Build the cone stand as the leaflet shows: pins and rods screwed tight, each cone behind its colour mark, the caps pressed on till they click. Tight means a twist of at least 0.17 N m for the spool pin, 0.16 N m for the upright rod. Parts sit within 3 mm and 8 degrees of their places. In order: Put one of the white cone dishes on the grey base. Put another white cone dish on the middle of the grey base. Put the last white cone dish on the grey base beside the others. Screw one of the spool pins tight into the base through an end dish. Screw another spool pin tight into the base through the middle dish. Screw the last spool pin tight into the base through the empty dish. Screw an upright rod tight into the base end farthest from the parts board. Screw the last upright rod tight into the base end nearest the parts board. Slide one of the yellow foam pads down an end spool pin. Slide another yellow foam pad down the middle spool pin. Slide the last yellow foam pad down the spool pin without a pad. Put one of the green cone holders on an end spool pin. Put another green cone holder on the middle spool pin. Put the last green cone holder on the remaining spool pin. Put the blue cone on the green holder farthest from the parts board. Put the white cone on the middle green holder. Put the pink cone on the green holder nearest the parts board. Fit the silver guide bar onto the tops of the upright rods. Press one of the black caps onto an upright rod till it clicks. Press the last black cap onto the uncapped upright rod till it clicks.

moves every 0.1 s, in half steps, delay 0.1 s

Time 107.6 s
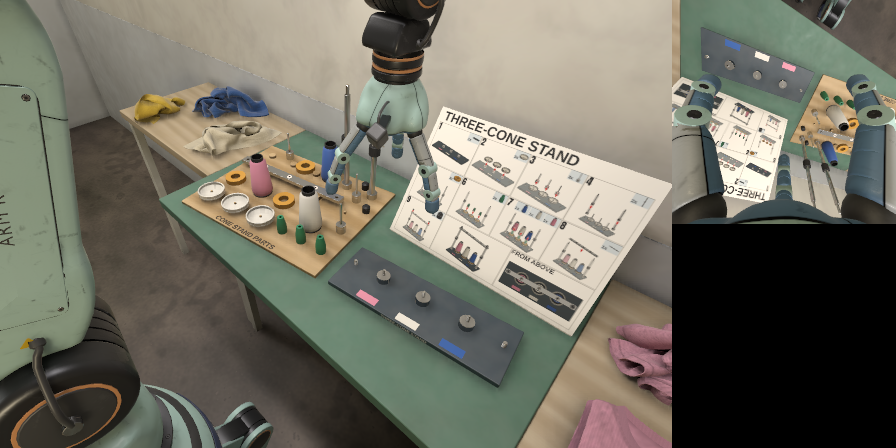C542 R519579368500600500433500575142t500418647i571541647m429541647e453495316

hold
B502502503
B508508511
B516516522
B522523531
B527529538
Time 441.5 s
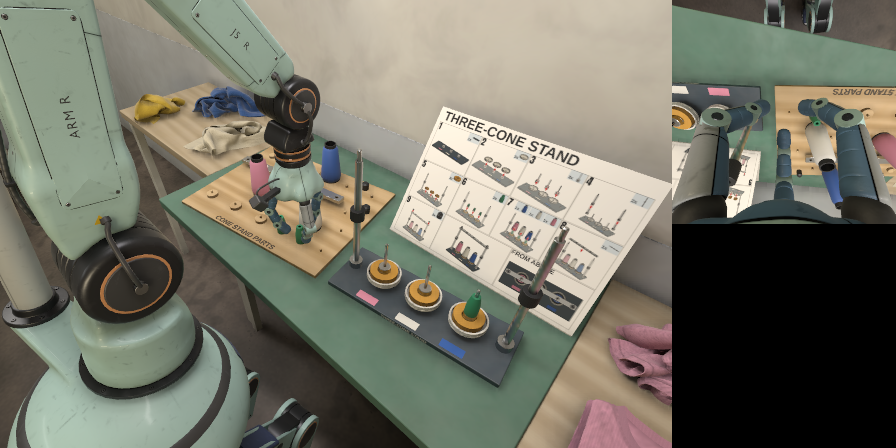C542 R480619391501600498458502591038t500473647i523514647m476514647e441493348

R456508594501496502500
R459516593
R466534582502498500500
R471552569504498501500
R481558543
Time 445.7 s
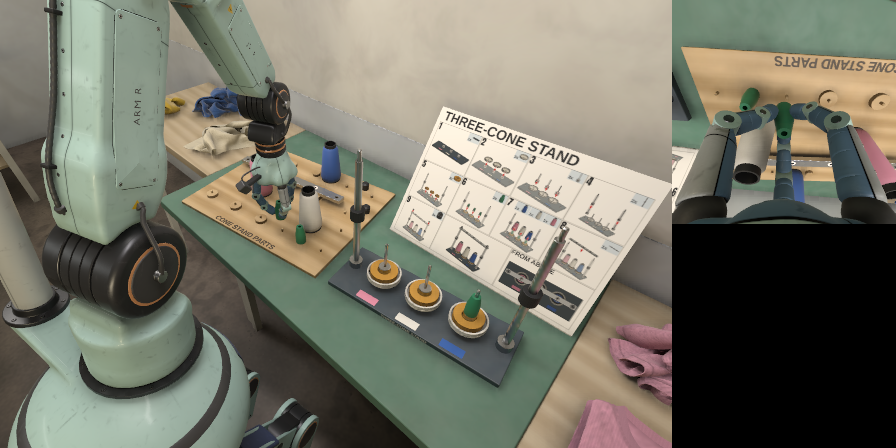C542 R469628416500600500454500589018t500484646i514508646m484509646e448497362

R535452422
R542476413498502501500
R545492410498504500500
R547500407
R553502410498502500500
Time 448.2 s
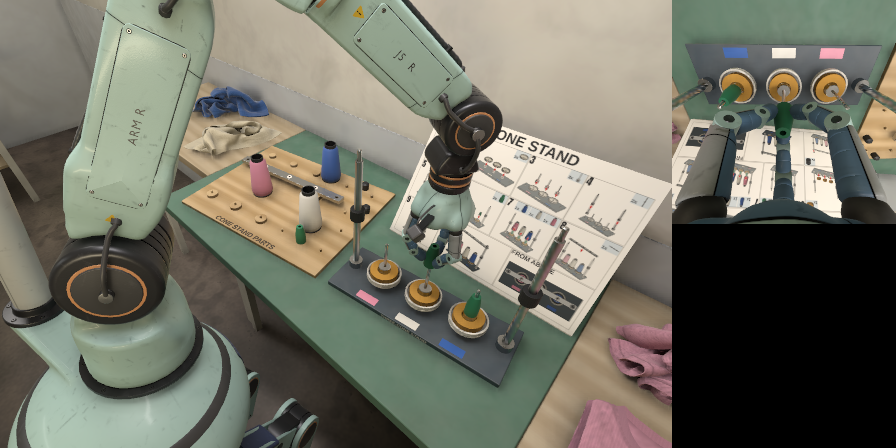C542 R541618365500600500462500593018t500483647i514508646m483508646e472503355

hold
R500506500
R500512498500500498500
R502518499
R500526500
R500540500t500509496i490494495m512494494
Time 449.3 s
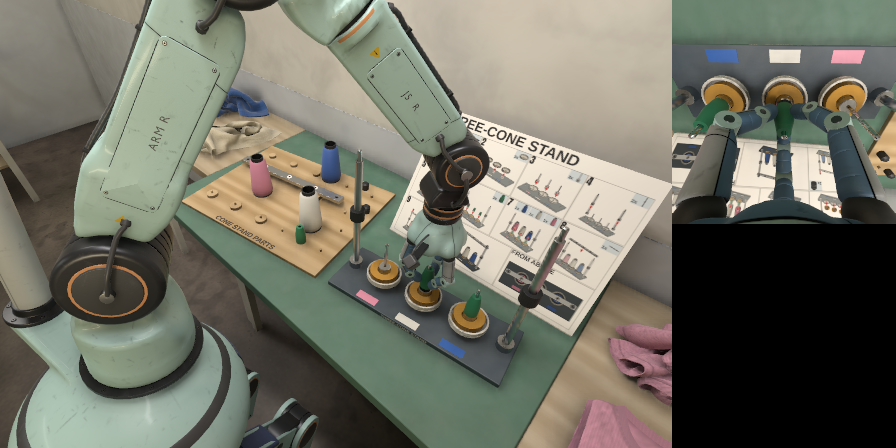C542 R542633365501600500462500593018t500484646i514508646m484509646e481508357

R500508500
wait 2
Rt500504498i495497497m506496497
Rt500499500i499500500m501500500
R500498500t500498500i502501500m498501500
R500494500t500496500i503502500m496502500
R500476500t500491500i508505500m492504500
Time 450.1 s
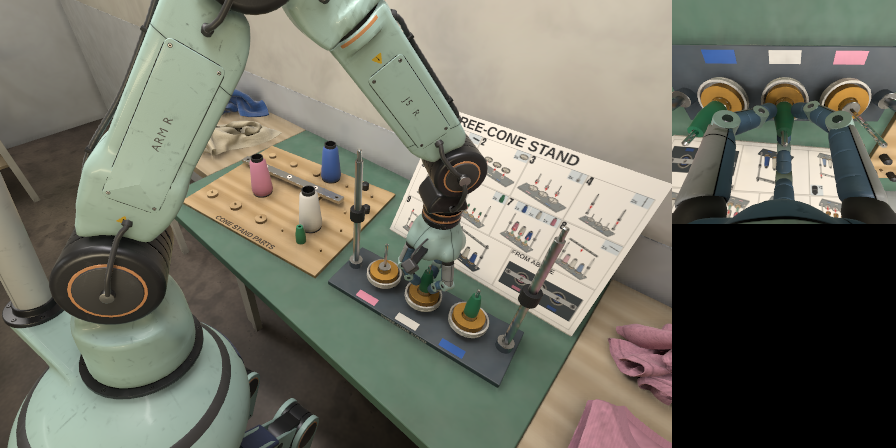C542 R542634365501600500462500593023t500481646i516509647m482510647e481508357

R497454497500502500500
R482432488500504500500i505503500m497502500
R465424475500508500500
R442448461500512500500
R419480453500516502500
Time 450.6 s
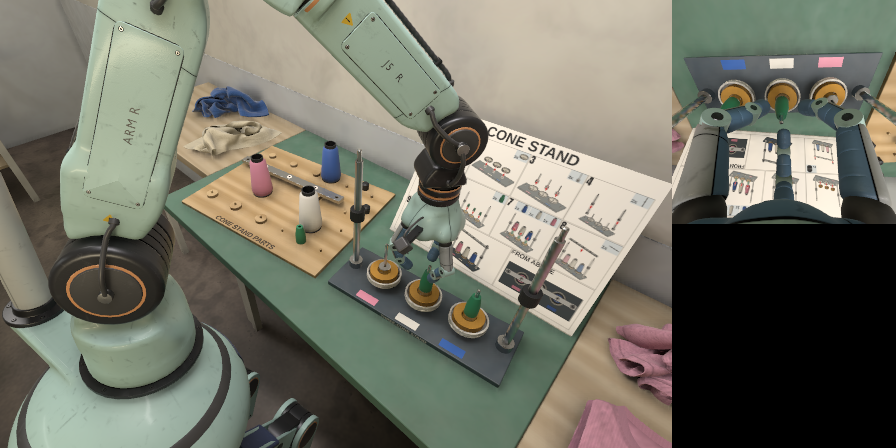C542 R534618360501600500468500595038t500473647i523514647m476513647e466500353

R407500469500520502500
R399506494500522502500
R398506522500522502500
R405504543500520502500
R410502558501520502500
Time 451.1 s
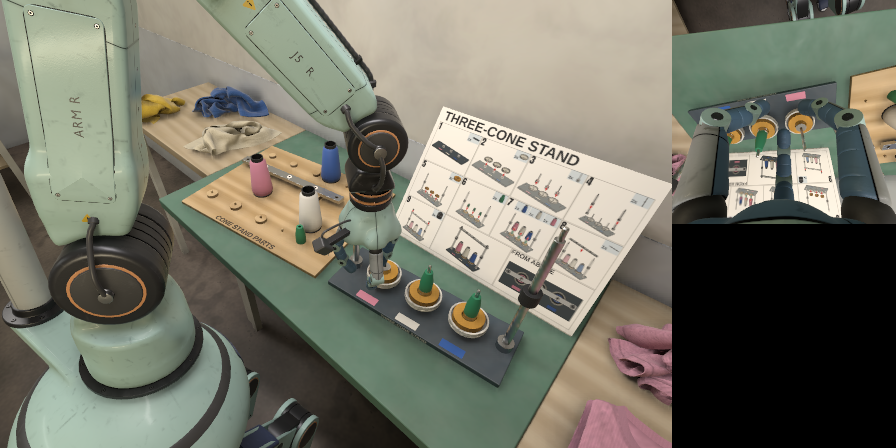C542 R508619361501600500487500599038t500473647i523514647m476513647e447494350

R418502567501518502500
R424502574501518502500
R430504584501520502500
R441506591501520502500
R452506597501518502500
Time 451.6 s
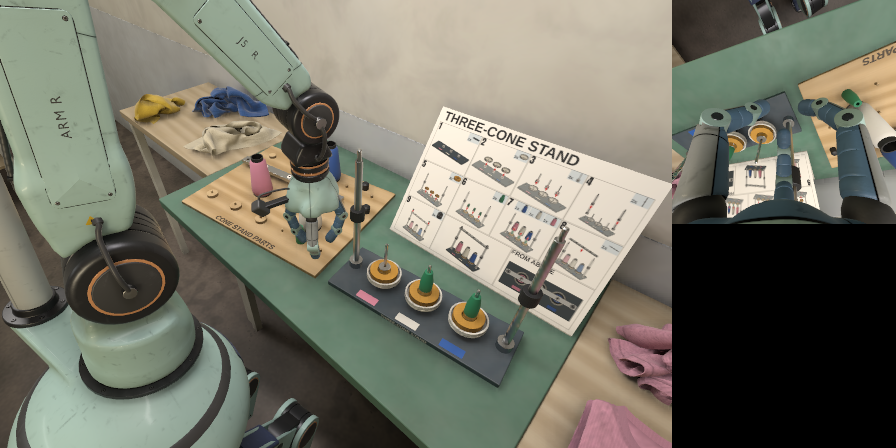C542 R489620379501600499503500600038t500473647i523514647m476513647e439492347

R463510602501518502500
R471516602501518502500
R477530595503516503500
R482544584503514503500
R489552555502510500500
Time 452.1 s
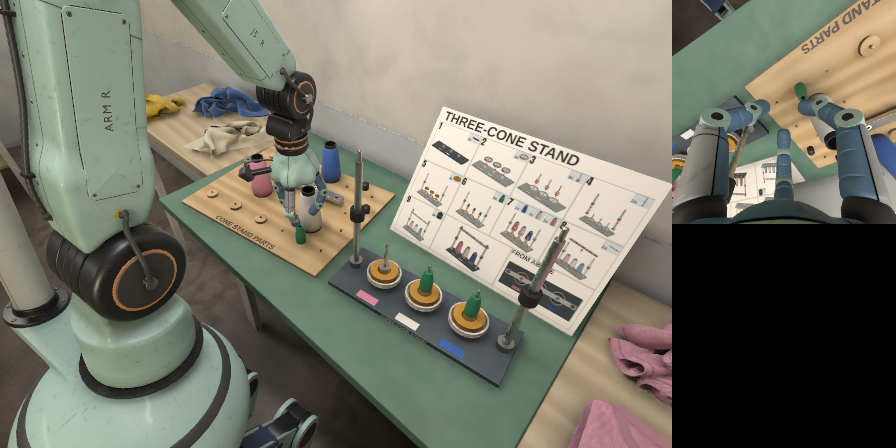C542 R480626407500600499521500598038t500473647i523514647m476513647e449496360

R495552528502506500500
R500534510
R499514504
R500504502
hold
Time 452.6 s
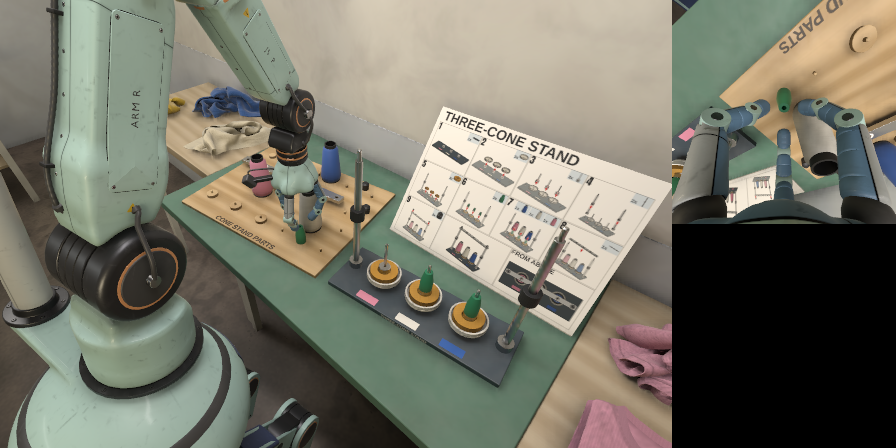C542 R480634410500600500523500597038t500473647i523514647m476513647e453499367

R500502500
R500502500
hold
hold
R500520500
R499540498500498500500
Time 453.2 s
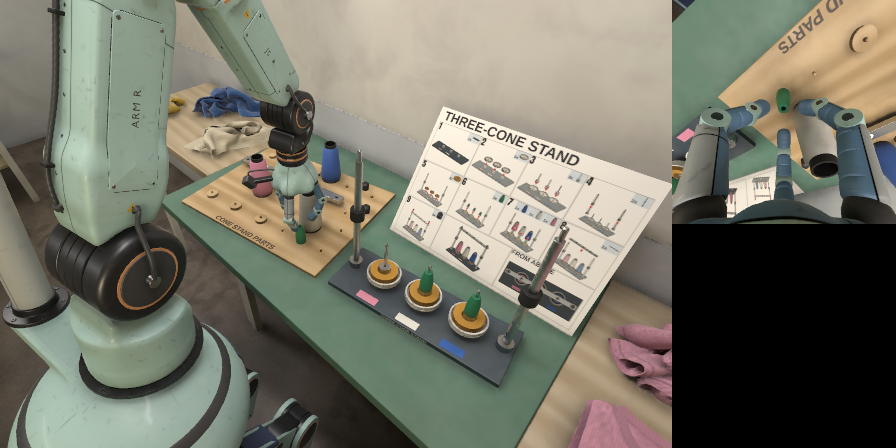C542 R480634410500600500523499597038t500473647i523514647m476513647e454500369

R498544500
R500536500500500500500
R500522500
hold
hold
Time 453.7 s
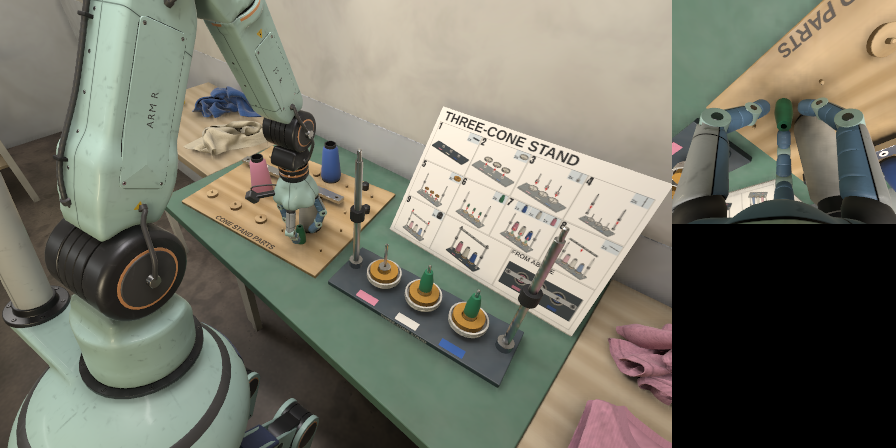C542 R479643410500600500523500597038t500473647i523514647m476513647e457504375

hold
Rt500505500i496497500m504498500
hold
Rt500505500i496497500m504498500
Rt500505500i495498500m504498500
Rt500505500i495498500m504498500
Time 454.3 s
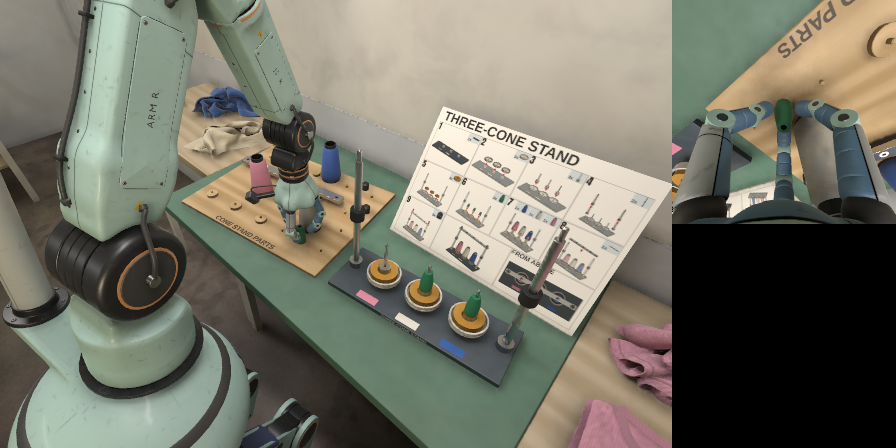C542 R479643410500600500523500597028t500479647i519511647m480511647e457504374

Rt500505500i495498500m504497500
Rt500505500i495497500m504497500
Rt500505500i495497500m505497500
Rt500503499i496498498m504498498
Rt500507496i490494494m510495494
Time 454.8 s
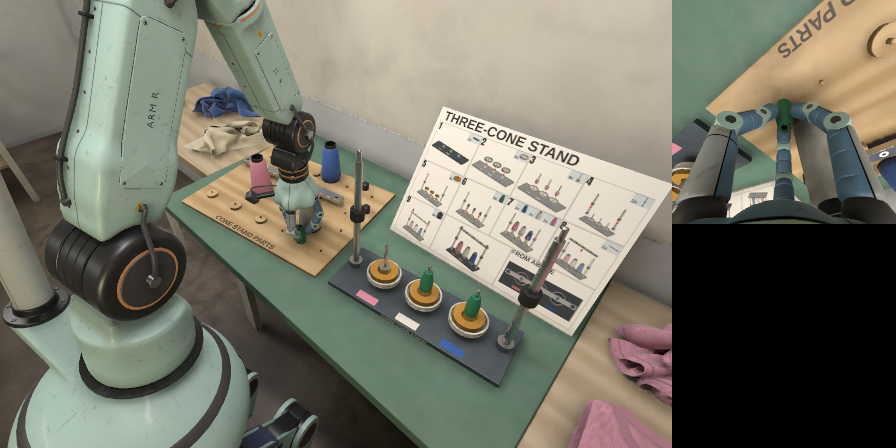C542 R479643410500600500523500597018t500484648i514509648m484509648e457504374

Rt500512493i485491490m516491490
Rt500513493i484491490m516491490
Rm516491491
hold
Rt500511494
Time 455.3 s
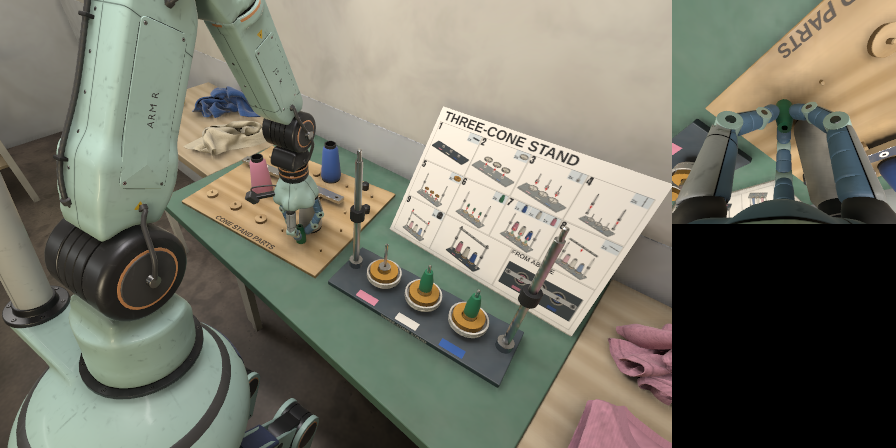C542 R479643410500600500523500597015t500485646i514508646m485508646e457504374

hold
hold
R501480496
R503462488500498500500
R507460463500490500500
R513468437500484500500
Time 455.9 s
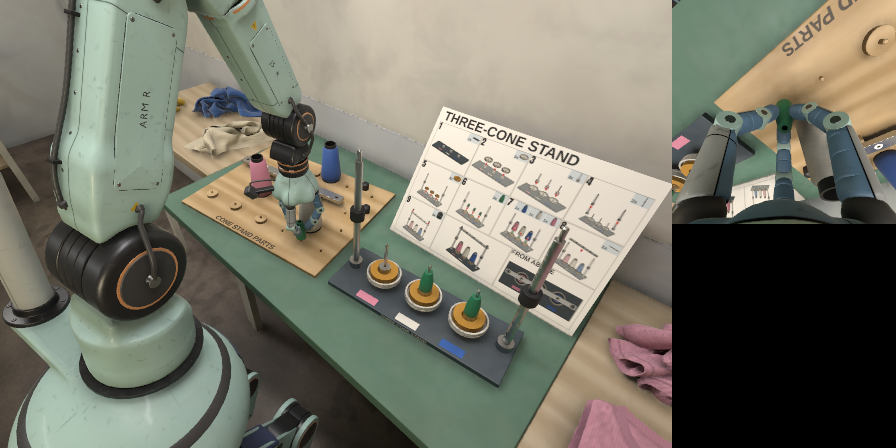C542 R480638408500600500521500598015t500485646i513508646m485508646e455502371

R519474420500480500500
R524476409500476500500
R529478406498474500500
R533478407498474500500
R542476413498474500500
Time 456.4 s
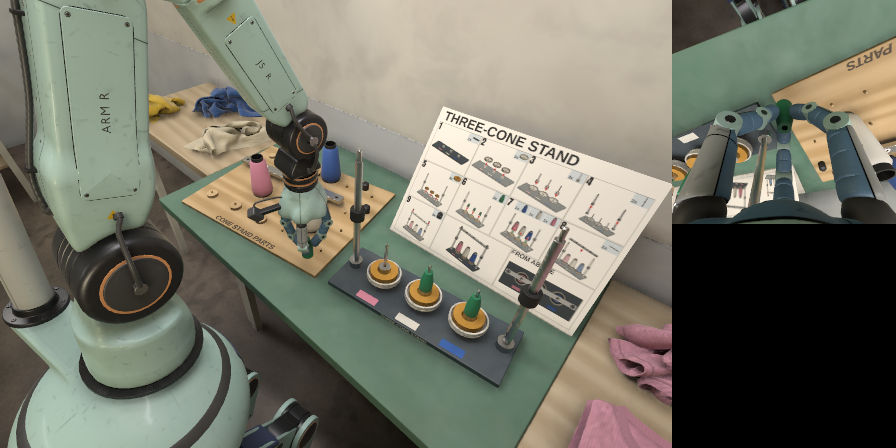C542 R486631385500600501500499600015t500485646i513508646m485508646e449495356

R553474418498474500500
R567470434498474500500
R578466457499474498500
R585464488497472497500
R587462515496472499500
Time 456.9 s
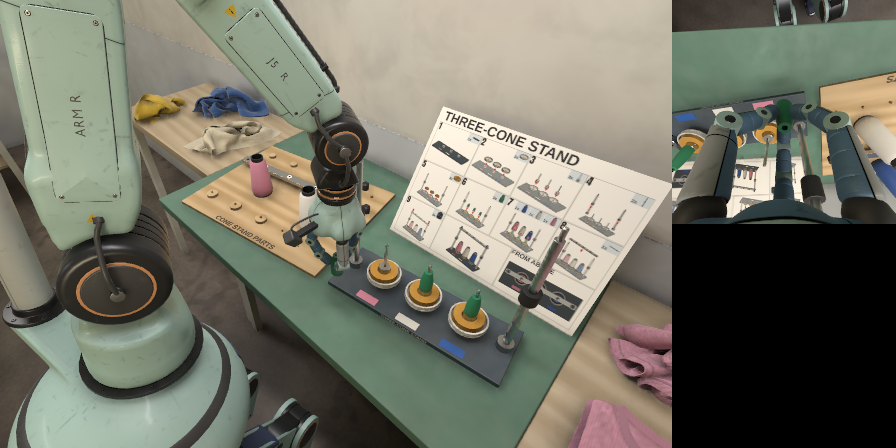C542 R505622369500600501473499596015t500485646i513508646m485508646e449494352

R584462537498474500500
R575466547500478498500
R558480541500482498500
R542492531500486500500
R523500516
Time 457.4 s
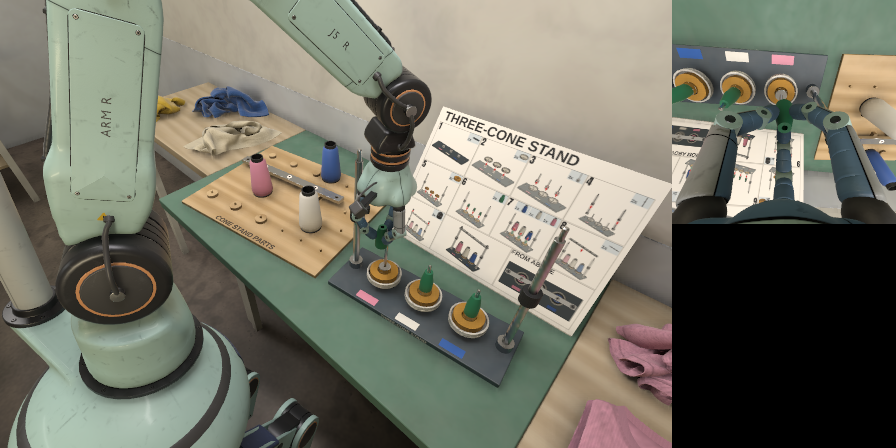C542 R522615378499600500456499590015t500485646i513508646m485508646e457497355

R507502504
R500504500500500498500
hold
R500502500
hold
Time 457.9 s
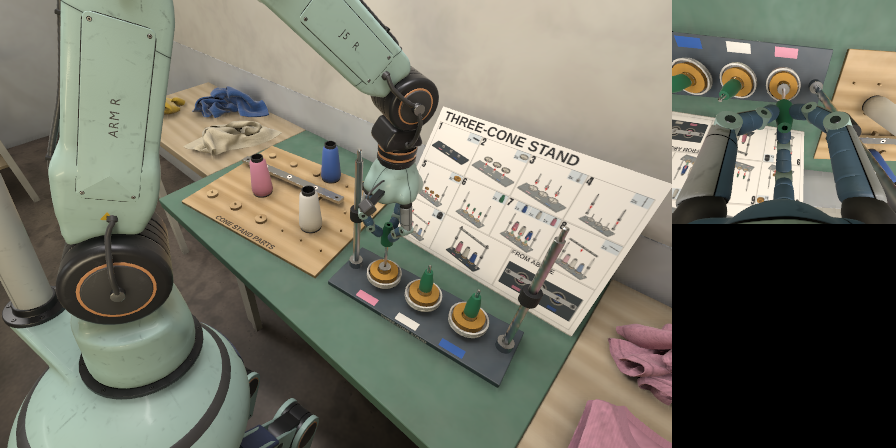C542 R524616379500600500454500589015t500485646i513508646m485508646e460498356

Ri483492491m516492492
hold
hold
R500506498
R502516499
R502532500
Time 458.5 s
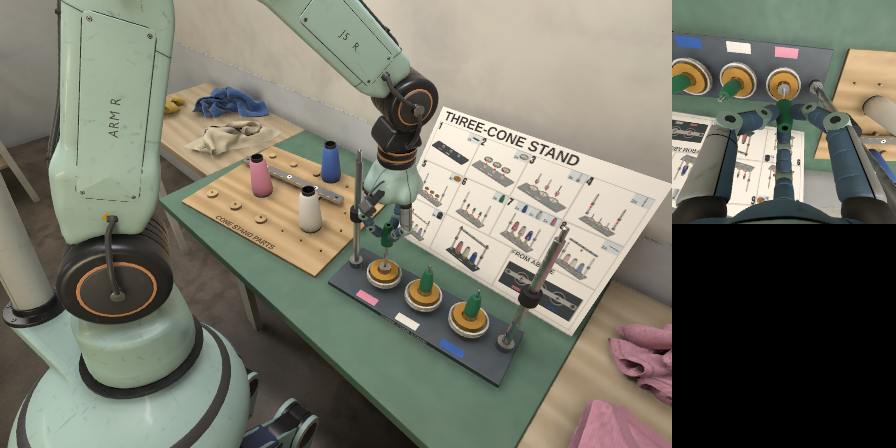C542 R524616379500600500454500589015t500485646i513508646m485508646e460498356

R500546500
R500558500
R500560500
R500544500
R500524498
